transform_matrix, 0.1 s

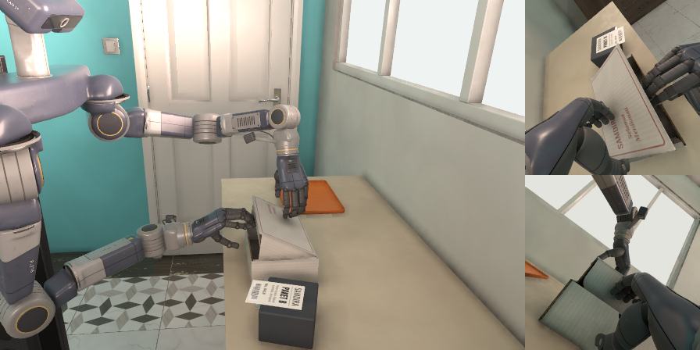R 465 108 74, 82 23 -52, 50 14 85, 67, tips 15 5 124, 21 88 125, 4 87 125, -12 89 122, -27 88 110. L 569 166 137, -10 29 -95, -33 89 30, 68, tips 15 -5 124, 20 -89 125, 4 -88 125, -12 -89 122, -28 -91 109. Base. Camera 561 -825 599, -5 93 -36, 100 6 2
right matrix: -0.266 0.503 0.822 0.465 0.964 0.137 0.228 0.108 0.002 0.853 -0.521 0.074; gripper: 0.067; thumb: 0.015 0.005 0.124; index: 0.021 0.088 0.125; middle: 0.004 0.087 0.125; ring: -0.012 0.089 0.122; little: -0.027 0.088 0.110
left matrix: -0.939 -0.330 -0.097 0.569 -0.343 0.895 0.285 0.166 -0.007 0.301 -0.954 0.137; gripper: 0.068; thumb: 0.015 -0.005 0.124; index: 0.020 -0.089 0.125; middle: 0.004 -0.088 0.125; ring: -0.012 -0.089 0.122; little: -0.028 -0.091 0.109
base: 0.000 0.000 0.000

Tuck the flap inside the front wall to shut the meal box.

right matrix: -0.266 0.507 0.820 0.463 0.964 0.139 0.228 0.107 0.002 0.851 -0.525 0.068; gripper: 0.069; thumb: 0.015 0.006 0.124; index: 0.021 0.089 0.125; middle: 0.003 0.089 0.125; ring: -0.013 0.089 0.122; little: -0.028 0.091 0.109
left matrix: -0.941 -0.321 -0.103 0.565 -0.337 0.896 0.290 0.166 -0.001 0.308 -0.952 0.130; index: 0.023 -0.088 0.126; middle: 0.004 -0.089 0.125
